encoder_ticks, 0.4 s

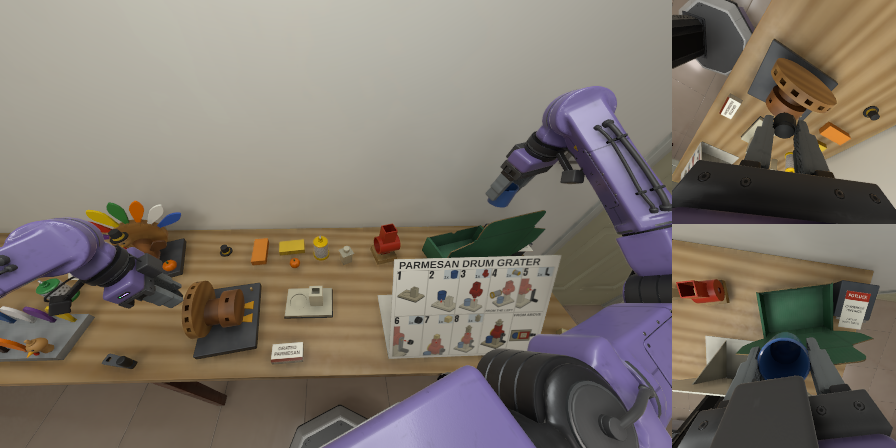R joints 112 96 96 89 -42 -137 46, 395 -615 1194, 18 -4 -98, -5 -100 3, 56. L joints 125 58 57 110 -41 -83 -15, 482 208 1092, 4 -26 -97, 99 14 0, 27. Torso joints 829. Base. Camera 125 -32 1547, 65 -27 -71, -38 -92 0
3322,3143,3138,3066,1566,495,2576,56,3468,2712,2700,3302,1583,1101,1883,27,829,0,0,2048

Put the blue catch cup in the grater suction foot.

3286,3078,3054,3177,1531,667,2467,52,3468,2713,2700,3302,1583,1102,1882,23,829,0,0,2048
